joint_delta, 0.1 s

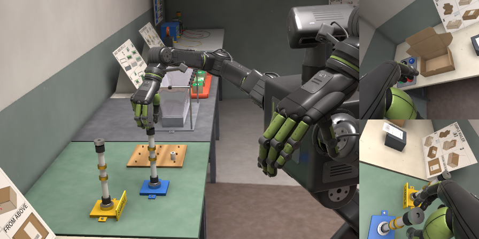R joints 129 82 -111 112 110 -70 -12, 409 -325 247, -2 0 -100, 74 67 -1, 40, tips 15 19 124, 24 74 125, 6 74 125, -10 40 63, -22 39 55. L joints 26 116 14 93 116 -90 9, 326 461 457, 0 0 -100, -100 0 0, 96, tips 15 12 123, 21 -106 124, 4 -106 125, -13 -107 122, -28 -104 102. Torso joints 352. Base. Camera 657 1010 757, -24 -91 -35, -96 27 -5

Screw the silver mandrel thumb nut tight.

R496442461388674439175501t500500500i500500500m500500500r500500502l501499502 L499501501499500500499500 B500500500
